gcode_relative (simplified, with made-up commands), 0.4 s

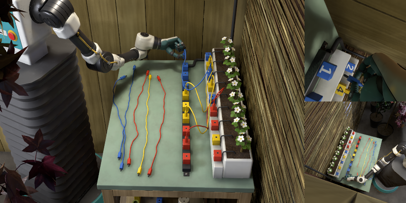R 535 -463 104, -12 -94 -33, 99 -12 0, 0, tips 18 37 106, 19 59 108, 6 45 63, -10 43 57, -22 42 51. Base. Camera -976 -1198 1242, 65 40 -65, 50 -86 -4

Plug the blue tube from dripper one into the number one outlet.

G91 G1 X-0.4 Y0.1 Z-0.9 A0.0 B0.4 C0.1 S0.4
